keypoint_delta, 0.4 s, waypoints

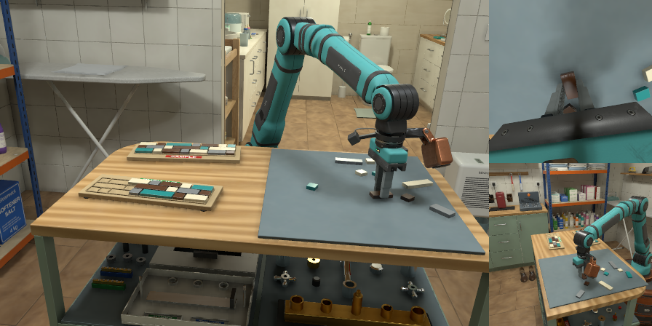R 352 463 1005, 0 100 0, -15 0 99, 24. Camera 492, 1 37 93, 100 -2 0

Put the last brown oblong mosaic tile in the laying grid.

R432464499496500523505500477
